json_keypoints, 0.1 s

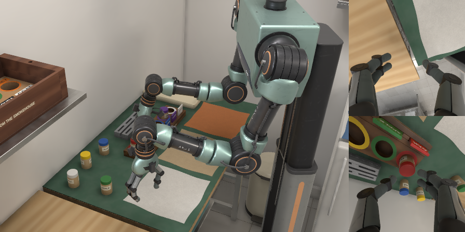R 501 -200 109, 33 4 -94, -11 99 0, 44, tips 0 -31 146, 12 30 146, -12 30 147. L 449 225 179, 0 0 -100, -80 -61 0, 66, tips 0 42 146, 12 -41 146, -12 -41 146. Base. Camera 410 1232 1106, -4 -84 -54, -100 4 2
{"right": {"points": [462.3, -204.9, 221.9, 504.9, -231.9, 108.5, 497.8, -168.6, 108.6], "thumb": [0.0, -30.9, 145.8], "index": [11.5, 29.9, 146.4], "middle": [-11.5, 30.0, 146.9]}, "left": {"points": [448.6, 225.1, 298.5, 414.8, 198.9, 178.4, 483.2, 251.0, 178.6], "thumb": [0.0, 42.3, 146.0], "index": [11.5, -40.8, 146.5], "middle": [-11.5, -40.8, 146.5]}, "base": [0.0, 0.0, 0.000]}

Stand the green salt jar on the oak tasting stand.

{"right": {"points": [462.7, -204.6, 225.6, 505.3, -231.8, 112.1, 498.2, -168.1, 112.3], "thumb": [0.0, -30.2, 145.7], "index": [11.5, 30.3, 146.4], "middle": [-11.5, 30.7, 146.8]}, "left": {"points": [448.7, 225.0, 298.5, 414.7, 198.7, 178.5, 483.4, 251.0, 178.6], "thumb": [0.0, 42.9, 145.5], "index": [11.5, -41.2, 146.5], "middle": [-11.5, -41.2, 146.5]}}
